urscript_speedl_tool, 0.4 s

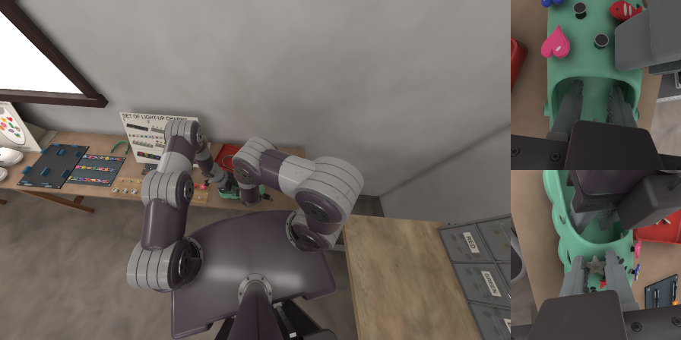R -58 796 326, -19 86 47, 1 -48 88, 23. L -105 850 356, 42 91 -3, -8 0 -100, 30. Base. Head -13 61. Camera 900, 0 87 49, 100 0 0

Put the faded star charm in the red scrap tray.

speedl(in_tool([0.006, 0.044, -0.047, 0.04, 0.00, 0.03]), a=5) # right
rq_move(254) # right
speedl(in_tool([0.000, 0.000, 0.000, 0.00, 0.00, 0.00]), a=5) # left
rq_move(173) # left
set_base([0.000, 0.000, 0.000])
set_head([0.00, 0.00])
